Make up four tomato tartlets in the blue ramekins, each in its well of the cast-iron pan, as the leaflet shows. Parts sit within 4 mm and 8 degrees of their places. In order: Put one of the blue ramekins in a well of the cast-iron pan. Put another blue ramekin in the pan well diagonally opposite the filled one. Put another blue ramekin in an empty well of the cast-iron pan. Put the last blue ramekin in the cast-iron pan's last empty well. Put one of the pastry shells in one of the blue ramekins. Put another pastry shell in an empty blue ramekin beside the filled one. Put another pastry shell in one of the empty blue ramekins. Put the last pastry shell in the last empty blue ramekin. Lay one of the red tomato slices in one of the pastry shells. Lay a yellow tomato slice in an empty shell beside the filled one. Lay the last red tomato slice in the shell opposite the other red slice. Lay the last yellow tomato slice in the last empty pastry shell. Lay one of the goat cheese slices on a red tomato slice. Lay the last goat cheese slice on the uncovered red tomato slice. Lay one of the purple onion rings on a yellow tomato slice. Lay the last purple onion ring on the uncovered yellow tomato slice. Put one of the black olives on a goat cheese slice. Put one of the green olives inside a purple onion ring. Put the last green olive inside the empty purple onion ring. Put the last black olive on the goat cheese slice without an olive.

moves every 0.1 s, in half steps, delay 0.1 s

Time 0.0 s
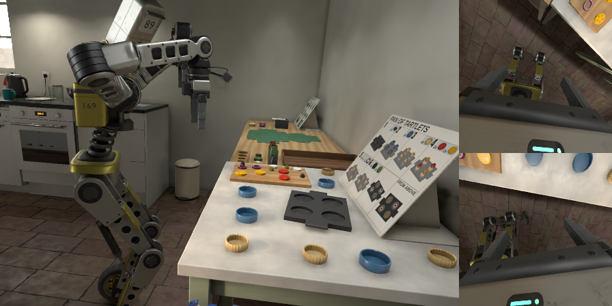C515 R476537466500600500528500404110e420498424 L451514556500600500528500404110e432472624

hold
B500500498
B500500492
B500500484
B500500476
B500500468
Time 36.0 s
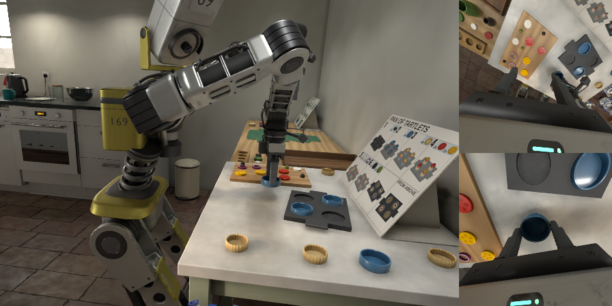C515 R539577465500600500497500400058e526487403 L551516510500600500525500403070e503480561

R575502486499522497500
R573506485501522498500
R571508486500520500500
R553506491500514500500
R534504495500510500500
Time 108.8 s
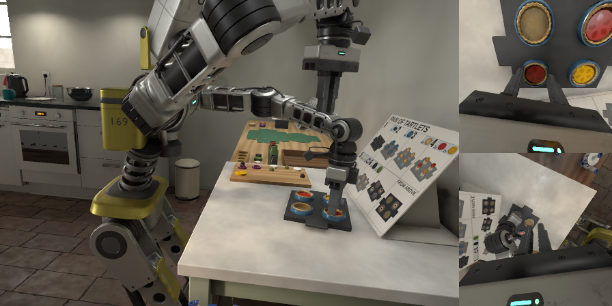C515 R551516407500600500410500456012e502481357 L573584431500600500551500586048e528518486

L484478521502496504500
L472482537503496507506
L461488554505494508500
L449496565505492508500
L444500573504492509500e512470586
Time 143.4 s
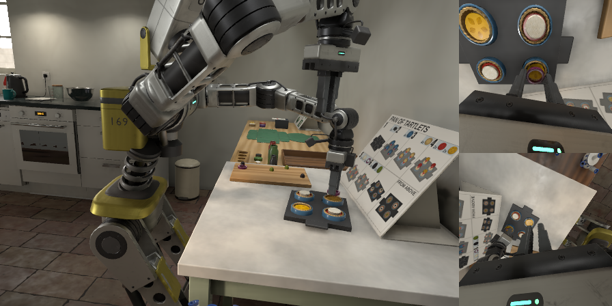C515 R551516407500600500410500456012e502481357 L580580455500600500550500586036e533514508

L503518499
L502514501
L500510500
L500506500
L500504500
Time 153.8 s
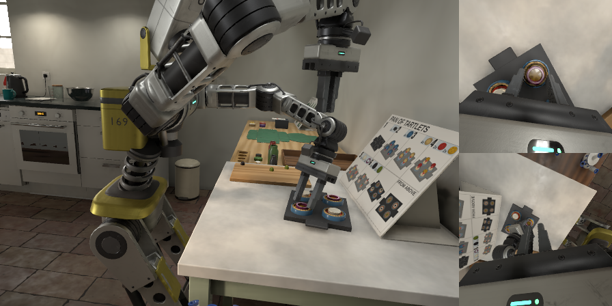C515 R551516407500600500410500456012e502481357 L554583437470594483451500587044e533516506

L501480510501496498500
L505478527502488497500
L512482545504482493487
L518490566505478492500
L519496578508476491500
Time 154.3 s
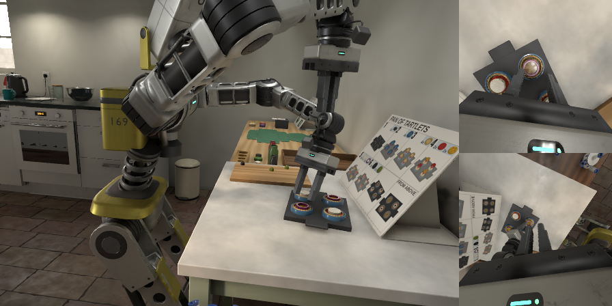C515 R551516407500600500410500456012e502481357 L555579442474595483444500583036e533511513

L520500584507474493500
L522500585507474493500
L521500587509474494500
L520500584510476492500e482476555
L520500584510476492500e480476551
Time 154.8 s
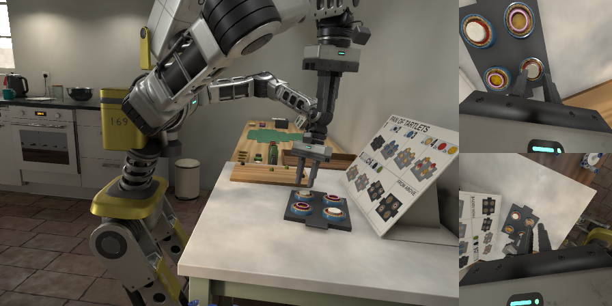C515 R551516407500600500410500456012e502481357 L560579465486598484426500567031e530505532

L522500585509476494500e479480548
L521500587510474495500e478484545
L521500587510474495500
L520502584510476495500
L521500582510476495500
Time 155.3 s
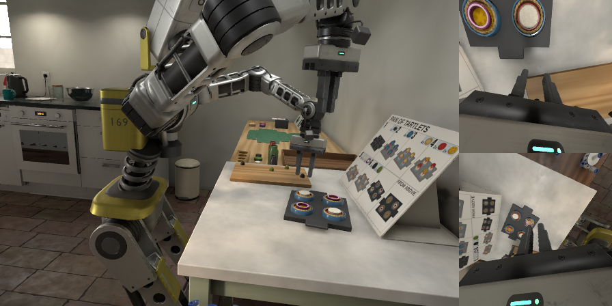C515 R551516407500600500410500456012e502481357 L567579491496600492411500545031e523500547

L520500581512474496500
L517500570509478496500
L511500550507484497500
L507500530504490500500
L505500515
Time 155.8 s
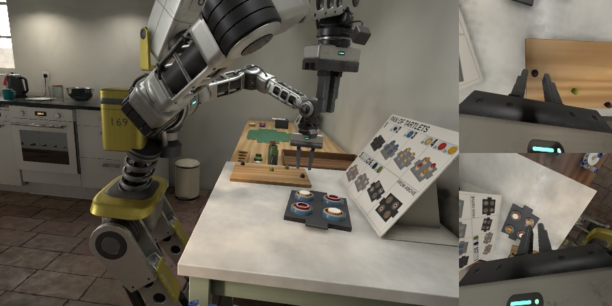C515 R551516407500600500410500456012e502481357 L571579508500600499404500528031e520499553

hold
L500500500501500498500
L500500500
L500500500
hold
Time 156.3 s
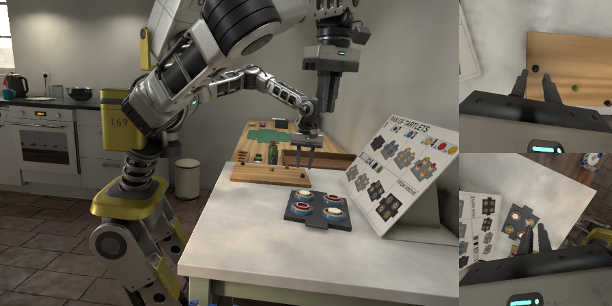C515 R551516407500600500410500456012e502481357 L571579510500600500404500527031e519499553

hold
L500516500
L500530500
L500534500
L499528497
L498520499
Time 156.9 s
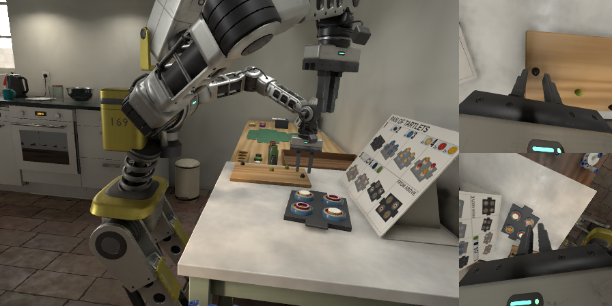C515 R551516407500600500410500456012e502481357 L571584510500600500404500527031e520501553

L500514500
L502508501
hold
hold
L498500499500500500484
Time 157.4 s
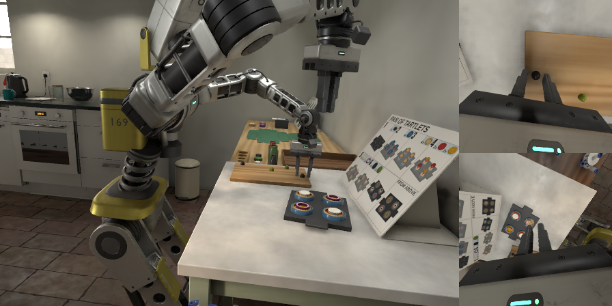C515 R551516407500600500410500456012e502481357 L571587510500600500404500527031e521503553

hold
hold
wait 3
L500492500
L499482497
L499470487
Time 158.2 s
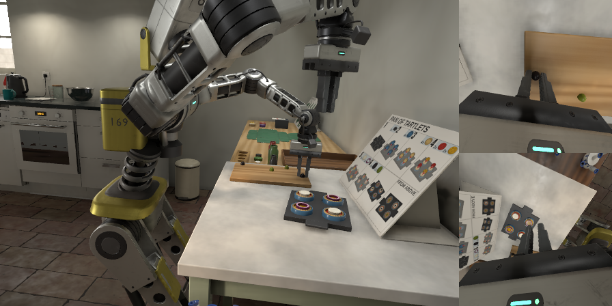C515 R551516407500600500410500456012e502481357 L571586509500600500404500527017e521502553

L495466473
L489474450
L485484431
L484492421e521486452
L484498421e522488447
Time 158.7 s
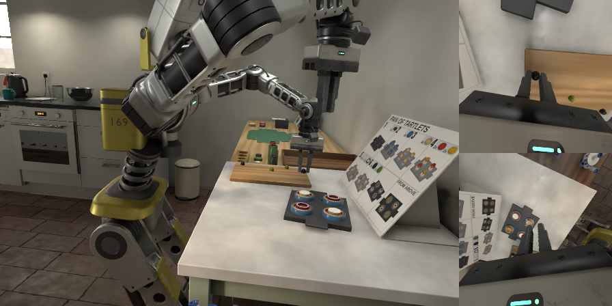C515 R551516407500600500410500456012e502481357 L569579497500600500404500527017e524498545

L484500421
L482502420
L482500420
L484500421
L484500424
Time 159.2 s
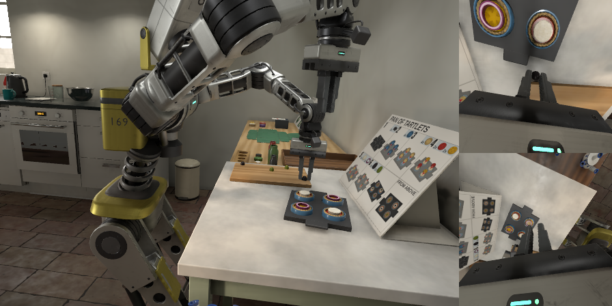C515 R551516407500600500410500456012e502481357 L564579477500600500404500527017e528497533

L486500429
L487500446
L492500464
L496500483
L500500493
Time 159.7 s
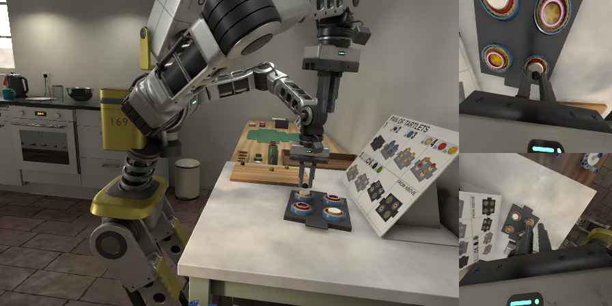C515 R551516407500600500410500456012e502481357 L561579461500600500404500527017e530498521

hold
L500500500
hold
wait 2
L499506502
L499512502
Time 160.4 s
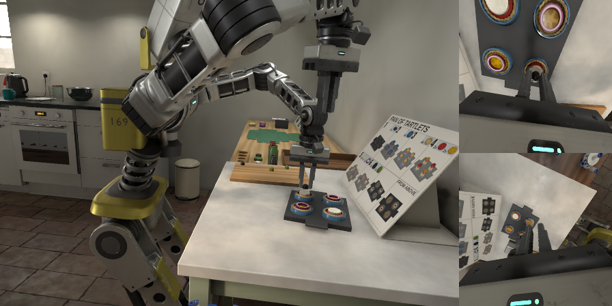C515 R551516407500600500410500456012e502481357 L561579460500600500404500527017e530498520

L501514503
L502512501
L500508500
L500506500
hold
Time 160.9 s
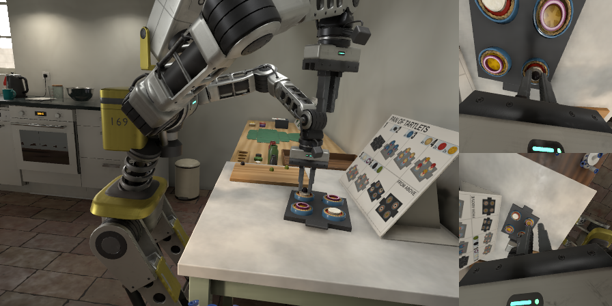C515 R551516407500600500410500456012e502481357 L561583461500600500404500527017e531500520

L500502500
hold
hold
L500500500500500500508
hold
hold
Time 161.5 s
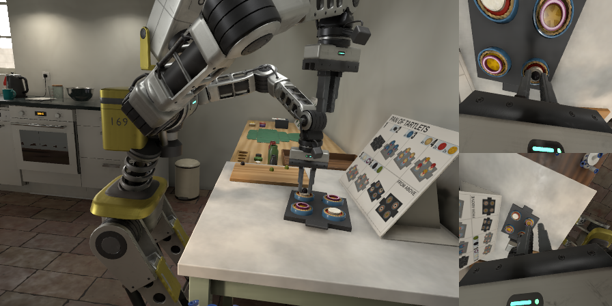C515 R551516407500600500410500456012e502481357 L561583461500600500404500527025e531500520

hold
L500496500
L500488500
L497478508500502500500
L494472520500508500500
L489474540500514500506
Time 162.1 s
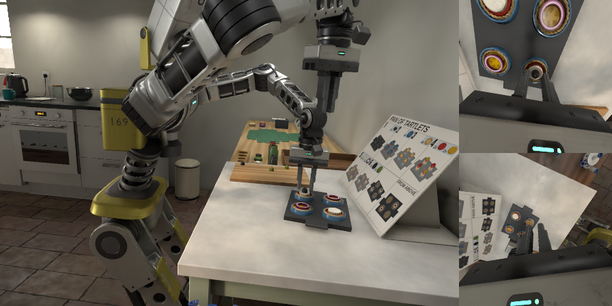C515 R551516407500600500410500456012e502481357 L560580462500600500404500528025e530497523

L484484563500518500500
L480492580500518500500
L478498588501520503500
L478500590501520503500
L478500590502518501500e462492578
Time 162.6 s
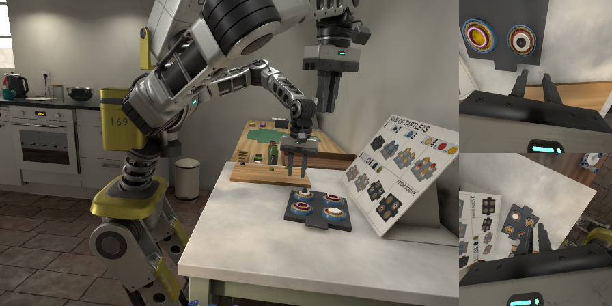C515 R551516407500600500410500456012e502481357 L555576481500600500410500544031e523495543

L477500592500518500500e457494575
L475500591500520500500
L475502591502520501500
L478502590502520501500e446530577
L479504589500518500500
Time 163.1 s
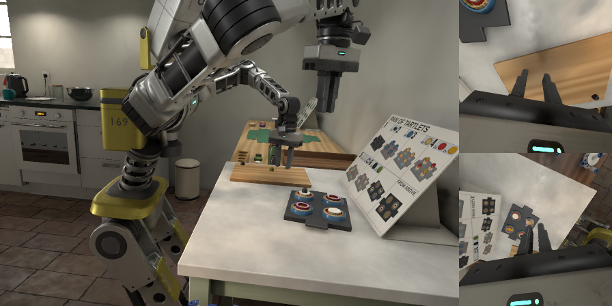C515 R551516407500600500410500456012e502481357 L550577504500600500419500558031e513495560

L478510583500518500500
L482510569502516501500e450532549
L489506547502512501500e464532534
L493504529502508501500
L496502514
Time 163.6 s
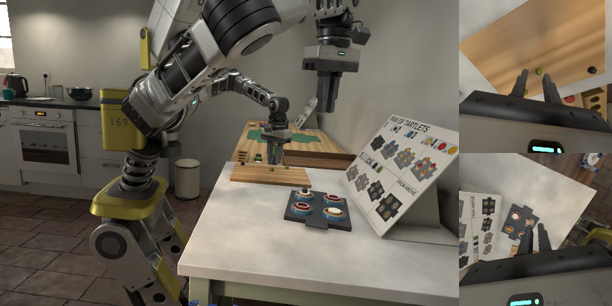C515 R551516407500600500410500456012e502481357 L545578524500600500429500570031e498505576

L498502506
hold
hold
hold
L500514500
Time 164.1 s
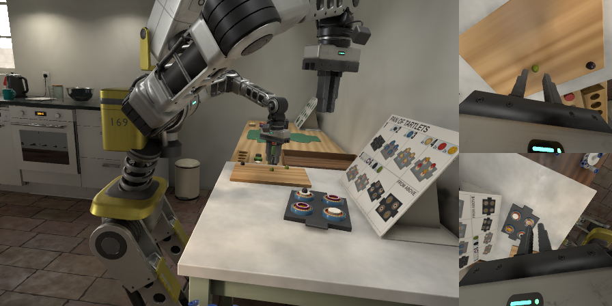C515 R551516407500600500410500456012e502481357 L544579526500600500430499571031e497505577

L500528500
L500530500
L500526500
L500520500
L500512500
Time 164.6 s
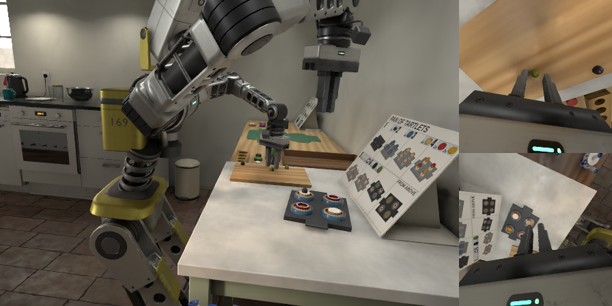C515 R551516407500600500410500456012e502481357 L544586526499600500430499571031e499507576

L502506501
hold
hold
L498500499498500499483
hold
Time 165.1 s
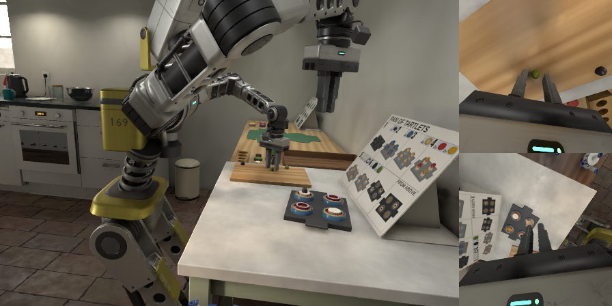C515 R551516407500600500410500456012e502481357 L544586526500600500430500571031e499507576

L500500500
hold
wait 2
L500492500
L500480500
L503466495500502500500
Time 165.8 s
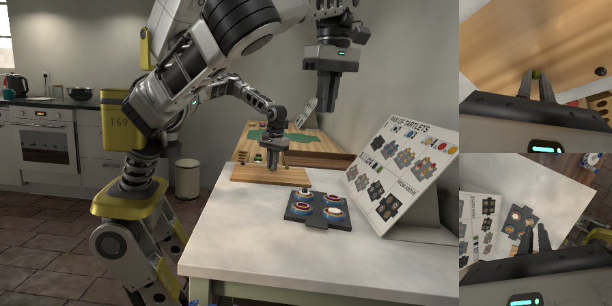C515 R551516407500600500410500456012e502481357 L544585526500600500430500571016e498507577

L507458485500506500500
L518460464500508500500
L528468444502508501500e547470459
L539480423502508501500
L546492408500508500500
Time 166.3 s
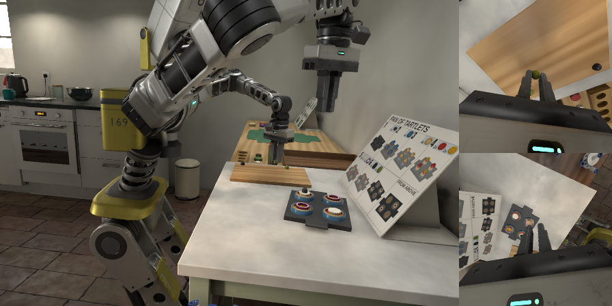C515 R551516407500600500410500456012e502481357 L549576516500600500434500575016e508501568

L547500404498508499500
L547502404498510499500
L548500405500510500500
L549500403500508500500
L549500403498508499500
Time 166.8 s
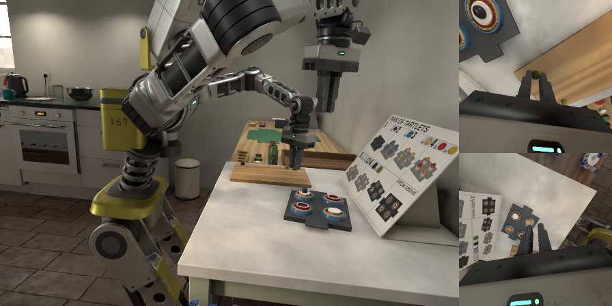C515 R551516407500600500410500456012e502481357 L562575490499600500440499580016e525502545

L548500405499508497500e538510403
L548500405499508497500e530508396
L547502407500510500500e522520398
L542504418500510500500e515526405
L537504431499508497500
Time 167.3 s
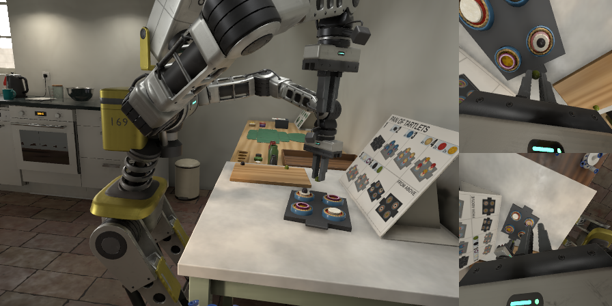C515 R551516407500600500410500456012e502481357 L574575467499600500447499585016e532505523

L527502451
L518502471499502497500
L510502488500502500500
L505500496
L501500498
